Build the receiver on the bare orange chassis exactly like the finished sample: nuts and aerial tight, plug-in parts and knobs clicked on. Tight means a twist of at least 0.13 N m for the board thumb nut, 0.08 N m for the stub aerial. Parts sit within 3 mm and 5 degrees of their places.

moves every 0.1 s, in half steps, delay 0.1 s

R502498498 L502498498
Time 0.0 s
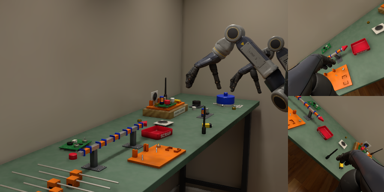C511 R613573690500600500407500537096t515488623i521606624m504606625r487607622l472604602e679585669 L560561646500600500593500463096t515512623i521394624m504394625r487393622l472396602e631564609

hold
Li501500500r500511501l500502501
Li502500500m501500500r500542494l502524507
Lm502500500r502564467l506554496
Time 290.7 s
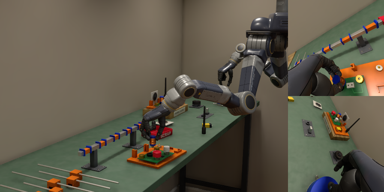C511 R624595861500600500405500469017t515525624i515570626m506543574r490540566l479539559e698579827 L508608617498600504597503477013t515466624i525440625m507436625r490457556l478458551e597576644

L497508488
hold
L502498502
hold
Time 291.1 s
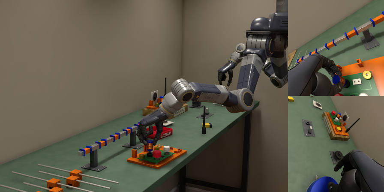C511 R624595861500600500405500469017t515525624i515570626m506543574r490540566l479539559e698579827 L507610614498600504597502478013t515466624i525440625m507436625r490457556l478458551e596576643

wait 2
L502498502
hold
L502500502
hold
Lt505474490
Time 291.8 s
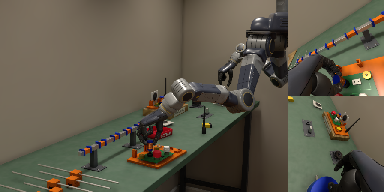C511 R624595861500600500405500469017t515525624i515570626m506543574r490540566l479539559e698579827 L507610615498600503597502478013t515466624i525440625m507436625r490457556l478458551e596576644

hold
L502498502498500500500
L502500502496500501500
L502502502
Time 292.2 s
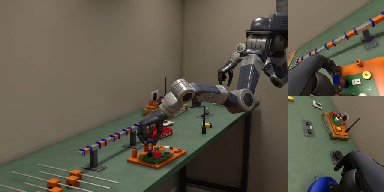C511 R624595861500600500405500469017t515525624i515570626m506543574r490540566l479539559e698579827 L507610615498600502597502478014t515467624i525440625m507437625r490457556l478458551e596577644

L502506502
L502508500
L502510500
L502510500
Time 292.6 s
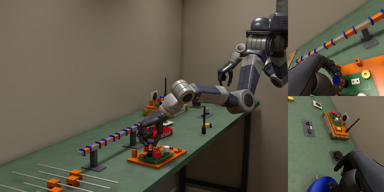C511 R624595861500600500405500469017t515525624i515570626m506543574r490540566l479539559e698579827 L507612615498600502597502478014t515467624i525440625m507437625r490457556l478458551e597577644

L502510502
L502508502
hold
hold
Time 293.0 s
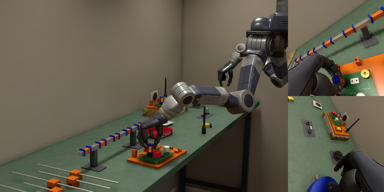C511 R625595861500600500405500469017t515525624i515570626m506543574r490540566l479539559e698579827 L507613615498600502597503478014t515467624i525440625m507437625r490457556l478458551e597577645

L502500500
hold
hold
L502500500
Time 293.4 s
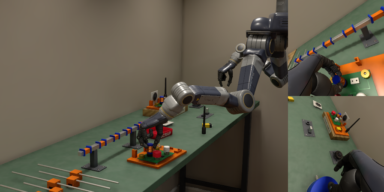C511 R624595861500600500405500469017t515525624i515570626m506543574r490540566l479539559e698579827 L507613615498600502597502478014t515467624i525440625m507437625r490457556l478458551e597577645

hold
hold
L502502500t505466484i496518493m499517492
L502508500t506464482i496519492m499518491
L502514502
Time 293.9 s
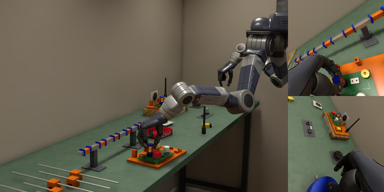C511 R625595861500600500405500469017t515525624i515570626m506543574r490540566l479539559e698579827 L507613615498600502597503478013t515467624i525440625m507437624r490457556l478458551e597577645

L502518502
L502522502
L502524502
hold
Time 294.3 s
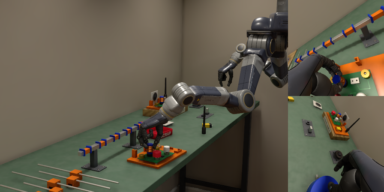C511 R625595862500600500405500469017t515525624i515570626m506543574r490540566l479539559e698579827 L507613615497600501597503478013t516466624i526441625m508436624r490457556l478458551e597577645

L502526500
Lt504463481i494517493m497517492
hold
L502524502501500496500
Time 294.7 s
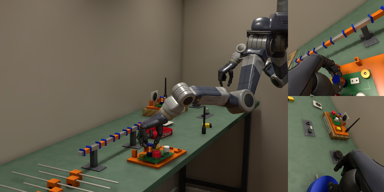C511 R625595862500600500405500469017t515525624i515570626m506543574r490540566l479539559e698579827 L507613615497600501597504478013t514466624i524440625m506436624r490457556l478458551e596577645

hold
L502524498
L503528497t509455472i497524489m499523489
L503532497t509453470i496525488m499524488
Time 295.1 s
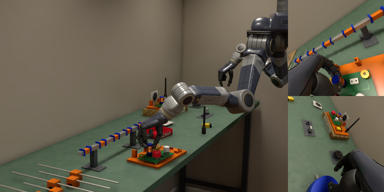C511 R625595862500600500405500469017t515525624i515570626m506543574r490540566l479539559e698579827 L507613615497600501597503478013t513466624i522439625m506436624r490457556l478458551e596577645

L503536497t509452469
L503538497
L502540500
L500540500
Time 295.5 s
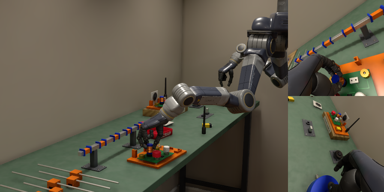C511 R625595862500600500405500469017t515525624i515570626m506543574r490540566l479539559e698579827 L507614615496600501597504478011t514464623i527442624m506435624r490457556l478458551e597578645

L500542500
hold
hold
L495506495500500500500t504471487i495512495m499515494
Lt500497500i499501500m500502500
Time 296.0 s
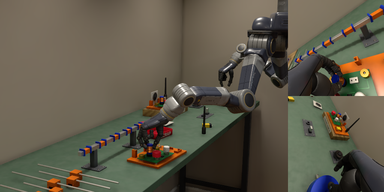C511 R625595861500600500405500469017t515525624i515570626m506543574r490540566l479539559e698579827 L507614615496600501597504478011t514465623i527442624m506435625r490457556l478458551e597578645

Lt500501500i500499500m500499500
Lt500501500i501498500m500497500
Lt500502499i501496500m500496500
Lt500507499i500492500m500493500r500501502l500501501
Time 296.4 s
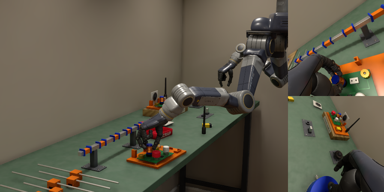C511 R625595861500600500405500469017t515525624i515570626m506543574r490540566l479539559e698579827 L506615615496600501597504478018t514469624i527439625m506433625r490457556l478458551e597578645

Lt501512499i499487500m500492500r500503503l501502503
Lt501511500i498490500m500495500r500502506l501502506
Lt501506501i497494501m500500501r500501504l500501504
Lt500501501r500500503
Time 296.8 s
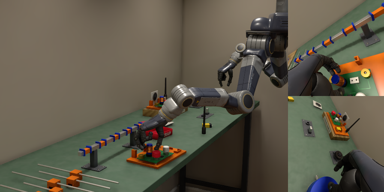C511 R624594861500600500405500469017t515525624i515570626m506543574r490540566l479539559e698579827 L506615614496600501597504478038t515480624i525428625m506426625r490459561l478460556e597578645

L502496502502500498500r500500502l500500502
L505488503503502495500r500500502
L505470503t500499500r500500502
L502446502r500500502l500500502
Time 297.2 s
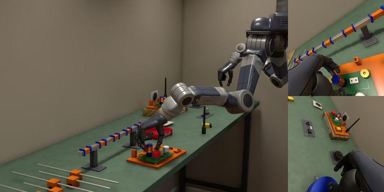C511 R624594861500600500405500469017t515525624i515570626m506543574r490540566l479539559e698579827 L507612615498600502597502477037t515479624i524427626m506428626r490459563l478460557e596577644

L502446500r500500502
L504470499r500500502
Ll501501501
hold
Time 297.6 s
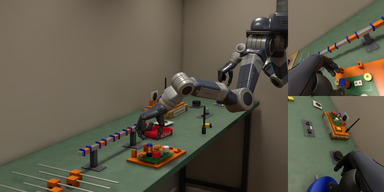C511 R624595861500600500405500469017t515525624i515570626m506543574r490540566l479539559e698579827 L507605615498600502597502477036t515479624i524427626m506428626r490459566l478461559e595575643

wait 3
Lt500503501i499496501m500503498
Lt500512502i497486502m499516488
Lt500524501i495475500m499525471
Lt500528498i493473497m500523460
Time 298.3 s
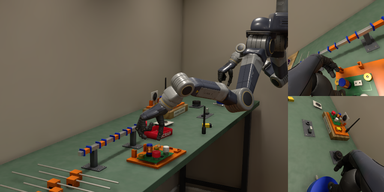C511 R624595861500600500405500469017t515525624i515570626m506543574r490540566l479539559e698579827 L507605615498600502597502477047t515490626i521414627m505444613r490460566l479461560e595575643

Lt501522497i494481496m501513465
Lt500512497
Lm500502492
Lm500500495
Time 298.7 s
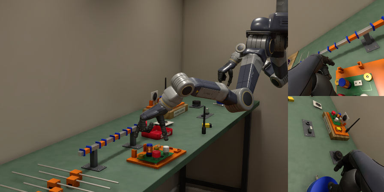C511 R624595861500600500405500469017t515525624i515570626m506543574r490540566l479539559e698579827 L507605615498600502597502477071t515512623i515395624m506457578r490460566l479461560e595575643

hold
hold
hold
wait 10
L515500531t500496501i499503501
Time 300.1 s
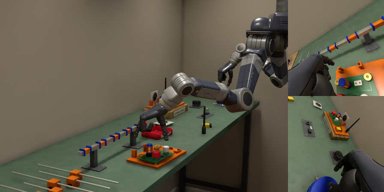C511 R624595861500600500405500469017t515525624i515570626m506543574r490540566l479539559e698579827 L507605615498600502597502477071t515512623i515395624m506456575r490460566l479461560e595575643

L529500565498502500500t500485502i499516502
L537500586498504500500t501483502i500518502
L542500595500504498500t500486501
L545502601502504498500t500490500i500511500e541542546
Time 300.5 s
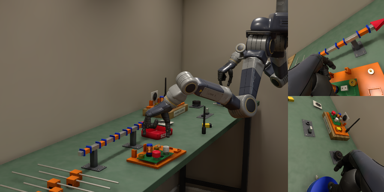C511 R624595861500600500405500469017t515525624i515570626m506543574r490540566l479539559e698579827 L514605632498600501597502475047t515496625i515412626m506456575r490460566l479461560e603585652

L545502601502506500500t500490500i500511500e543538548
L544502599500506500500t500489500i500511500e540534551
L544502599t500490500i500512500
L544502599500504498500t500491500i500506500
